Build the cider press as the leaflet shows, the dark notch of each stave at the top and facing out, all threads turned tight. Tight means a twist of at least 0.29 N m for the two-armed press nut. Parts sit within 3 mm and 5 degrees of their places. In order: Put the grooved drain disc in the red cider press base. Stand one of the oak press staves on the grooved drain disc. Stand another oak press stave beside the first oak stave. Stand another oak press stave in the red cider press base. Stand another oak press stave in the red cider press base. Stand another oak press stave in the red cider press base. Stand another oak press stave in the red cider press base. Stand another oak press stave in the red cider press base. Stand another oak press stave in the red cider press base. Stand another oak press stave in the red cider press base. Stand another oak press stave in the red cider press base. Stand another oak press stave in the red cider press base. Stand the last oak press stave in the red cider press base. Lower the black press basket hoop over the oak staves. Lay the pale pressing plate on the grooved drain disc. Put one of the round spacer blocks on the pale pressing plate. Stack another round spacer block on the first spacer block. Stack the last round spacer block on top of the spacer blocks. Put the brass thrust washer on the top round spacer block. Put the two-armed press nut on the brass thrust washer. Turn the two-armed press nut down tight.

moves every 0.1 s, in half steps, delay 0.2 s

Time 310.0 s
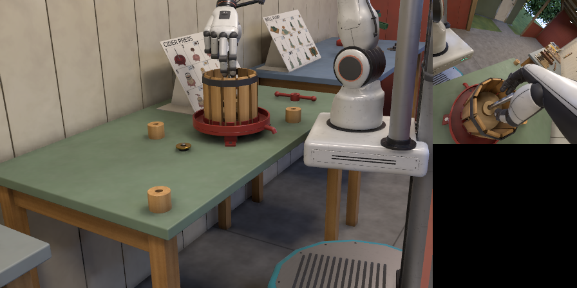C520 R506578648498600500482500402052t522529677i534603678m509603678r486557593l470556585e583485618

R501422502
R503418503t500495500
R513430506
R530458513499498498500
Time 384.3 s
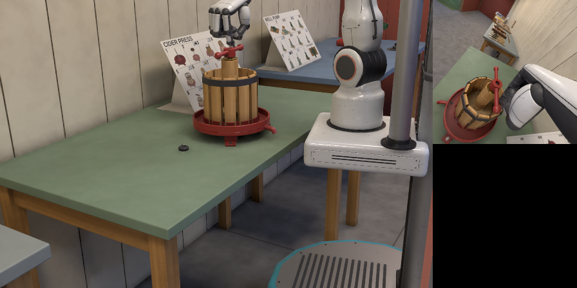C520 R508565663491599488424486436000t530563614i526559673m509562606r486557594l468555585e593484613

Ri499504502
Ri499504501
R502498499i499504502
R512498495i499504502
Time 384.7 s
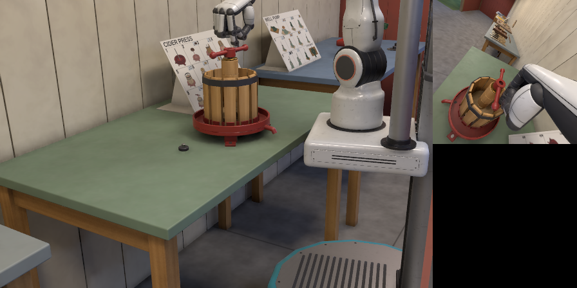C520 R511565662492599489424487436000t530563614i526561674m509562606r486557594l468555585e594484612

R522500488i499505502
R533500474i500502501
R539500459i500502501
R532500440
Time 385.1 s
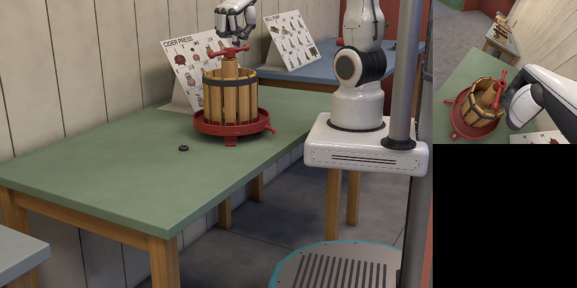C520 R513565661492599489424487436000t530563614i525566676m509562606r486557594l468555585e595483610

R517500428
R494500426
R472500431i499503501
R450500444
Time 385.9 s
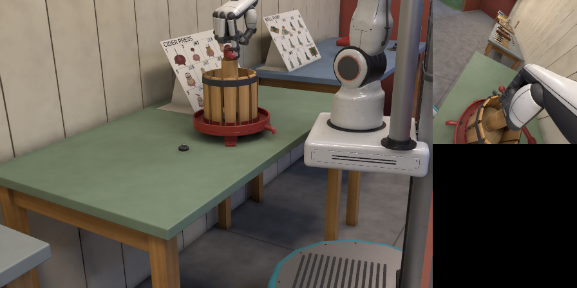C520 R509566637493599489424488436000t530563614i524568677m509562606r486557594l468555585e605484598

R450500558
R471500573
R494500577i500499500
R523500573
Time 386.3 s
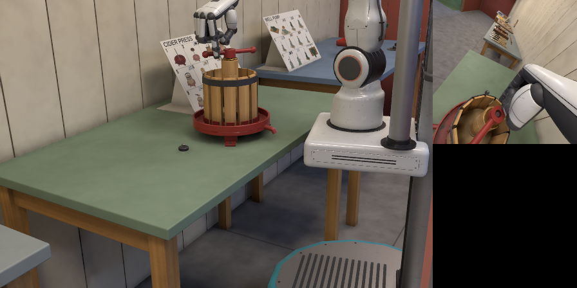C520 R495566644493599489425488436000t530563614i524570677m509562606r486557594l468555585e594483609

R546500563i500498499
R562498543i500498499
R575500522i500497499
R571500500i499501501
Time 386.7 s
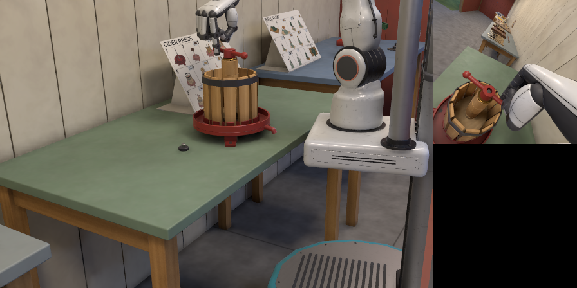C520 R498566660492599488424486436000t530563614i524570677m509562606r486557594l468555585e589484616

R558500486
R542500479i500496499
R526500481
R514500487
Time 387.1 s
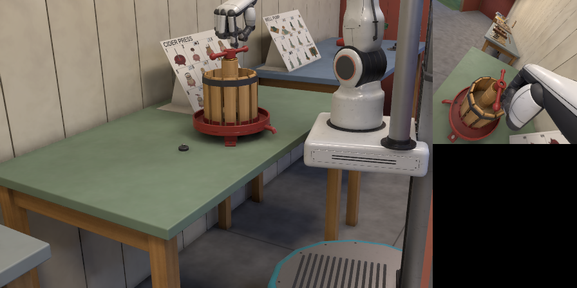C520 R513566661491599489424486436000t530563614i524571678m509562606r486557594l468555585e595483610

Ri500498499
hold
Ri500498499
Ri500497499
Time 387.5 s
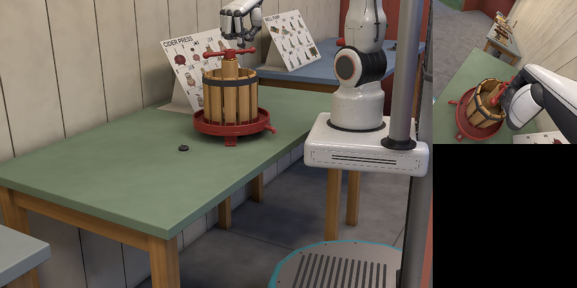C520 R516566658492599489424487436000t530563614i525566676m509562606r486557594l468555585e597483607

R503498497
R506498493
R507500492i500501500
R507500490i499503501
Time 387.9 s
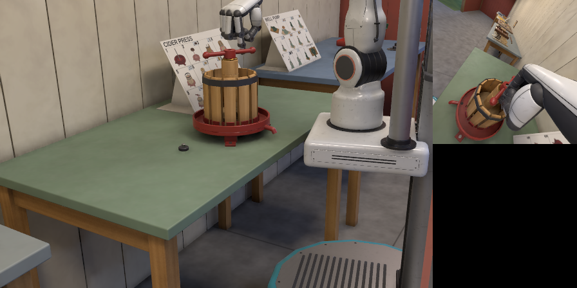C520 R516566658492599489424487436000t530563614i525563675m509562606r486557594l468555585e597483607

R507500490i499503501
R507500490
R505498491
R505498491
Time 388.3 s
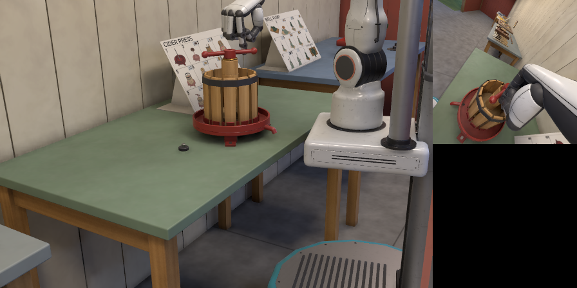C520 R518567656492599489424487436000t530563614i525565676m509562606r486557594l468555585e599483605

R505500489i500501500
R505500489
R503500488i499500500
R503500490i500501500
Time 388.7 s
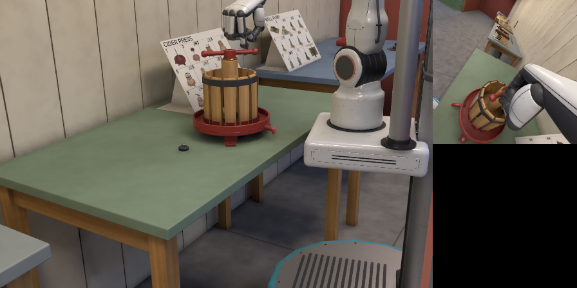C520 R519566654492599489424487436000t530563614i525565676m509562606r486557594l468555585e600483603

R503500490i499500500
R503500488i500498499
R503500488i500499500
R501498490i500498499
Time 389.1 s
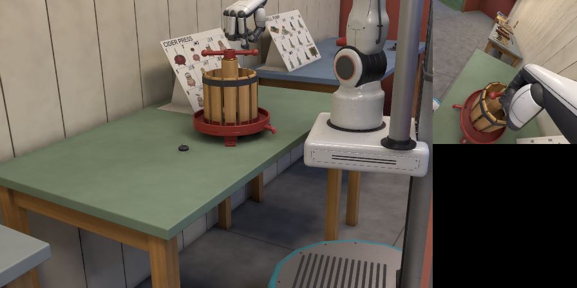C520 R519567652492599489424487436000t530563614i525565675m509562606r486557594l468555585e601483601

R501498490i500497499
R501498488i500497499
R499500487i500497499
R499500489
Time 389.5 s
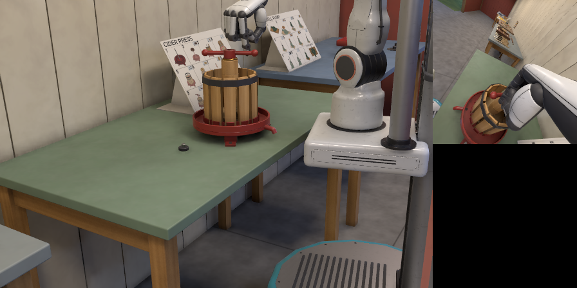C520 R519566650492599489424487436000t530563614i526562674m509562606r486557594l468555585e602484600

R499500489
R499500489i500501501
R499500489i499502501
R499500489i499503501
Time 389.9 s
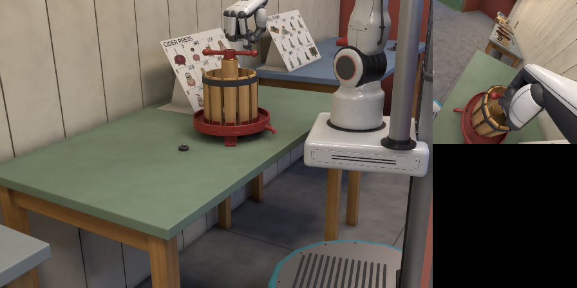C520 R519567647492599489424487436000t530563614i526558673m509562606r486557594l468555585e603484598

R497498489i499503501
R496498486i499504501
R496500486i499506503
R495500488
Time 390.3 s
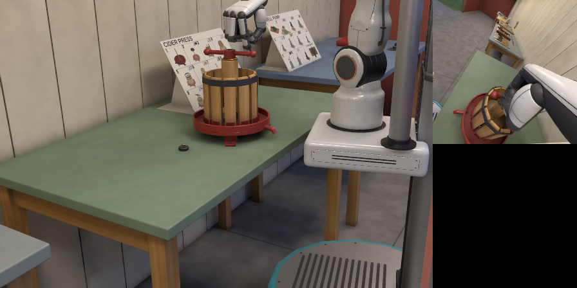C520 R519567645492599489424487436000t530562614i526558673m509562606r486557594l468555585e604484597

R495500488i499507503
R493500488i499506502
R491498487i498510503
R491498487i498511503
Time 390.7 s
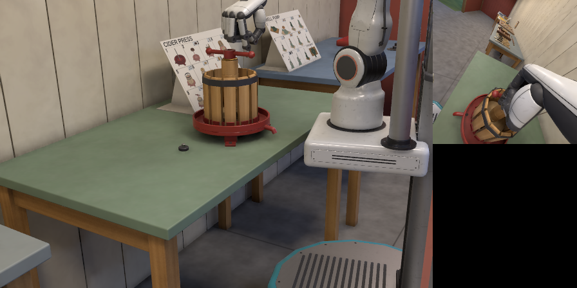C520 R518567644493599489424487436000t529562614i526559673m509562606r486557594l468555585e605484596

R489498487i498512504
R500500500500500500500i497513504
R502498501i497514504
Ri497513504
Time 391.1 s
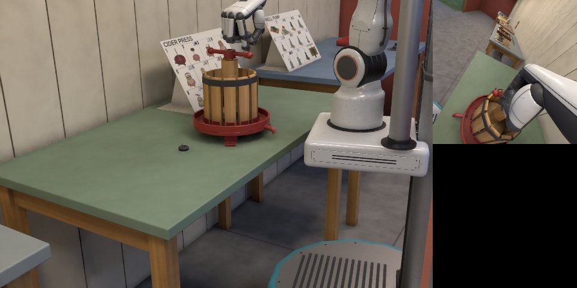C520 R517567642493599489425487435000t529561615i526560674m509562606r486557594l468555585e606484596

Ri498510503
hold
Ri498511503
R497498497
R500496506i498512503
R503496520498502501500
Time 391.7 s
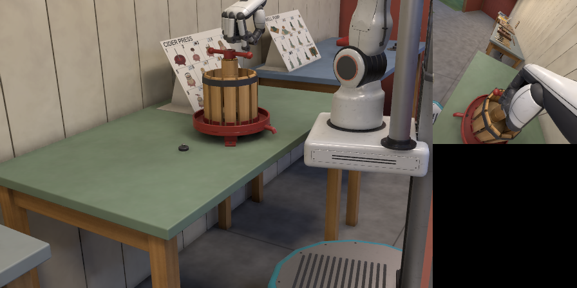C520 R518567642493599489425488435000t529562614i525563675m509562606r486557594l468555585e606484596

R502498530i498513503
R505498535499500502500i498509502
R504488530i500502501
R503476524i500498500
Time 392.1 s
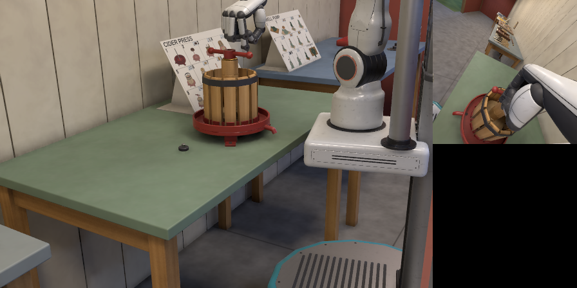C520 R518566646492599488424486436000t530562614i524569677m509562606r486557594l468555585e604484598

R501464517
R501452513
R500438508
R501430504
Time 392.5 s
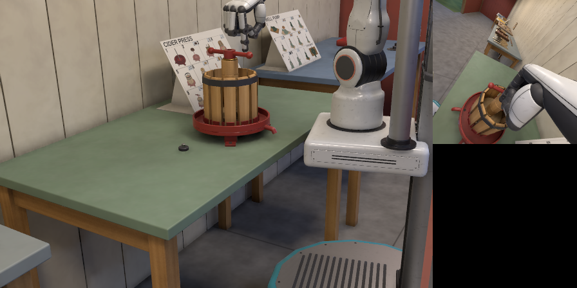C520 R519562651491599488425486436000t530563614i524568677m509562606r486557594l468555585e602484600

R502434501
R500448500
R500470500
hold
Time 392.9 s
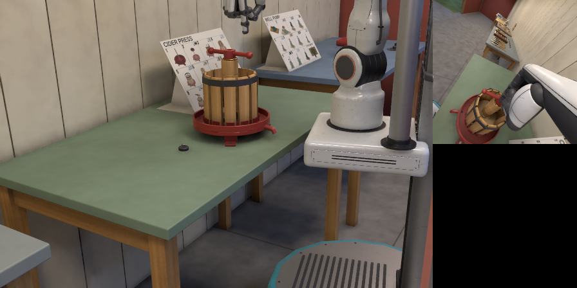C520 R519548652491599489425486436000t530563614i524567677m509562606r486557594l468555585e602484599

R500500500
hold
hold
hold
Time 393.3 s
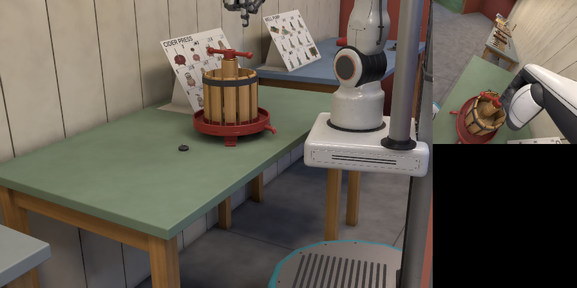C520 R519544652491599489425486436000t530563614i524567677m509562606r486557594l468555585e602484599

Rt500500502i500503501
Rt500500517i498519505m500501510r500499504
Rt496481549i496546506m498509537r500498526l501496514
Rt493444560i501567501m497546564r497529566l499508548
Rt493428543i504561496m496579559r496577573l495550567
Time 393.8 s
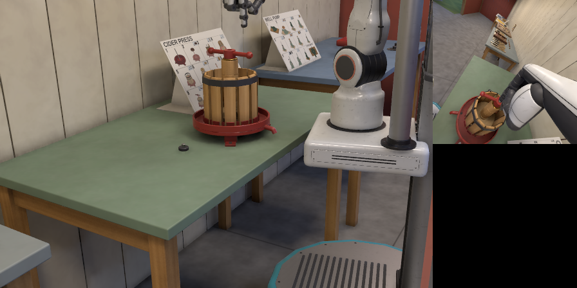C520 R519544652492599488425486436000t530563624i523578680m509561612r486556597l468555585e602484599

Rt496443515i507537494m498574534r497585550l490591546
Rt498471498i506515496m502544507r500560514l495576515
Rt499489497m501517499r500526499l498540494
Rr500513497l500514493
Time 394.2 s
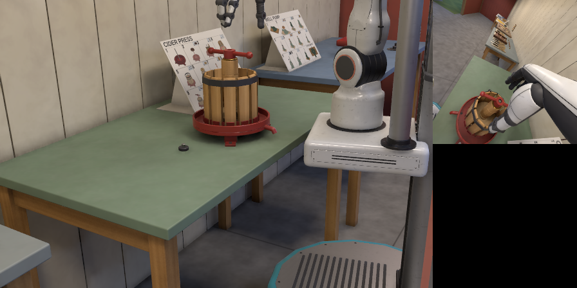C520 R519544652492599488425486436130t522492677i527646677m505639679r482631675l462621656e602484599

Rl499508496
Rr500504499l498508496
Rl499505497
Rl499505497
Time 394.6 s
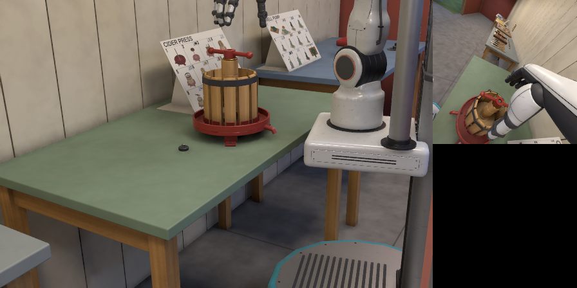C520 R519544652492599488425486436136t521484675i530648677m505649678r482650672l461642649e602484599

hold
hold
hold
hold
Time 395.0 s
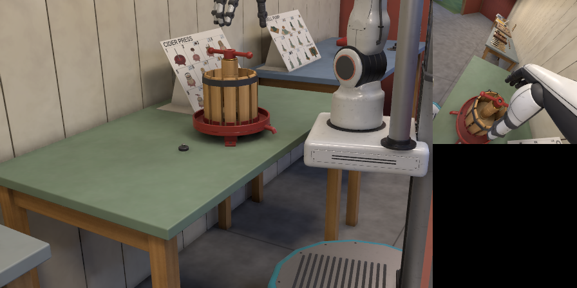C520 R519544652492599488425486436136t521484675i530648677m505649678r482650673l461643648e602484599

hold
hold
hold
hold
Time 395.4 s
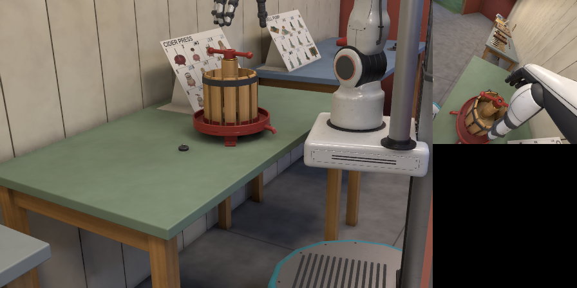C520 R519544652492599488425486436136t521484675i530648677m505649678r482650673l461643648e602484599

hold
hold
hold
hold
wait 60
done
